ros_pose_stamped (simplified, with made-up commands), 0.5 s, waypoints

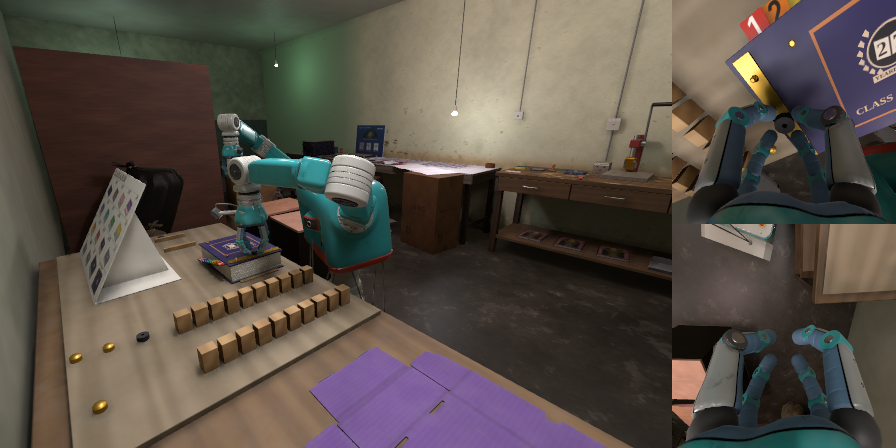R 389 -291 203, -1 0 -100, 89 -46 0, 28, tips 0 -21 123, 21 0 123, 0 21 124, -21 0 123. L 385 307 86, 0 0 -100, 57 -83 0, 26, tips 0 20 123, 20 0 123, 0 -20 123, -20 0 123. Base. Camera 452 1148 410, -32 -90 -30, -94 34 -1
right_pose: {position: {x: 0.3893, y: -0.2906, z: 0.2030}, orientation: {x: 0.855, y: 0.519, z: -0.004, w: 0.000}}
right_gripper: {position: 0.0281}
right_thumb: {thumb_x: 0.0000, thumb_y: -0.0205, thumb_z: 0.1232}
right_index: {index_x: 0.0210, index_y: 0.0000, index_z: 0.1231}
right_middle: {middle_x: 0.0000, middle_y: 0.0209, middle_z: 0.1236}
right_ring: {ring_x: -0.0206, ring_y: 0.0000, ring_z: 0.1233}
left_pose: {position: {x: 0.3853, y: 0.3067, z: 0.0859}, orientation: {x: 0.955, y: 0.296, z: -0.002, w: 0.002}}
left_gripper: {position: 0.0265}
left_thumb: {thumb_x: 0.0000, thumb_y: 0.0201, thumb_z: 0.1229}
left_index: {index_x: 0.0201, index_y: 0.0000, index_z: 0.1229}
left_middle: {middle_x: 0.0000, middle_y: -0.0197, middle_z: 0.1230}
left_ring: {ring_x: -0.0200, ring_y: 0.0000, ring_z: 0.1231}
base: {forward: 0.0000, left: 0.0000, turn_left: 0.000}

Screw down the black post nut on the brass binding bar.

right_pose: {position: {x: 0.3894, y: -0.2908, z: 0.2029}, orientation: {x: 0.855, y: 0.519, z: -0.001, w: -0.001}}
right_gripper: {position: 0.0289}
right_thumb: {thumb_x: 0.0000, thumb_y: -0.0205, thumb_z: 0.1234}
right_index: {index_x: 0.0207, index_y: 0.0000, index_z: 0.1230}
right_middle: {middle_x: 0.0000, middle_y: 0.0203, middle_z: 0.1236}
right_ring: {ring_x: -0.0208, ring_y: 0.0000, ring_z: 0.1234}
left_pose: {position: {x: 0.3848, y: 0.3073, z: 0.0856}, orientation: {x: 0.657, y: 0.754, z: -0.002, w: 0.001}}
left_gripper: {position: 0.0260}
left_thumb: {thumb_x: 0.0000, thumb_y: 0.0193, thumb_z: 0.1229}
left_index: {index_x: 0.0203, index_y: 0.0000, index_z: 0.1228}
left_middle: {middle_x: 0.0000, middle_y: -0.0195, middle_z: 0.1237}
left_ring: {ring_x: -0.0202, ring_y: 0.0000, ring_z: 0.1230}
base: {forward: 0.0000, left: 0.0000, turn_left: 0.001}
